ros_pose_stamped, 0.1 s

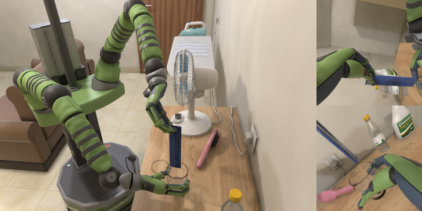R 866 62 944, -8 91 -41, 100 8 0, 84, tips 15 -9 144, 23 89 144, 6 90 144. L 866 50 1185, 80 7 -60, -31 90 -31, 1, tips 15 -32 146, 23 -48 144, 7 -48 144. Camera 1325 -322 1676, -68 47 -56, 60 80 -6
right_pose: {position: {x: 0.8658, y: 0.0616, z: 0.9440}, orientation: {x: -0.568, y: -0.616, z: -0.369, w: 0.401}}
right_gripper: {position: 0.0838}
right_thumb: {thumb_x: 0.0152, thumb_y: -0.0094, thumb_z: 0.1440}
right_index: {index_x: 0.0230, index_y: 0.0885, index_z: 0.1439}
right_middle: {middle_x: 0.0061, middle_y: 0.0904, middle_z: 0.1443}
left_pose: {position: {x: 0.8662, y: 0.0496, z: 1.1852}, orientation: {x: -0.213, y: 0.868, z: -0.069, w: 0.443}}
left_gripper: {position: 0.0009}
left_thumb: {thumb_x: 0.0152, thumb_y: -0.0318, thumb_z: 0.1463}
left_index: {index_x: 0.0235, index_y: -0.0480, index_z: 0.1440}
left_middle: {middle_x: 0.0069, middle_y: -0.0475, middle_z: 0.1437}

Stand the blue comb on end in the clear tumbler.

right_pose: {position: {x: 0.8658, y: 0.0618, z: 0.9439}, orientation: {x: -0.568, y: -0.616, z: -0.369, w: 0.402}}
right_gripper: {position: 0.0689}
right_thumb: {thumb_x: 0.0158, thumb_y: 0.0000, thumb_z: 0.1464}
right_index: {index_x: 0.0221, index_y: 0.0768, index_z: 0.1429}
right_middle: {middle_x: 0.0060, middle_y: 0.0864, middle_z: 0.1439}
left_pose: {position: {x: 0.8670, y: 0.0504, z: 1.1725}, orientation: {x: -0.198, y: 0.868, z: -0.061, w: 0.452}}
left_gripper: {position: 0.0000}
left_thumb: {thumb_x: 0.0165, thumb_y: -0.0483, thumb_z: 0.1453}
left_index: {index_x: 0.0214, index_y: -0.0398, index_z: 0.1401}
left_middle: {middle_x: 0.0060, middle_y: -0.0390, middle_z: 0.1384}
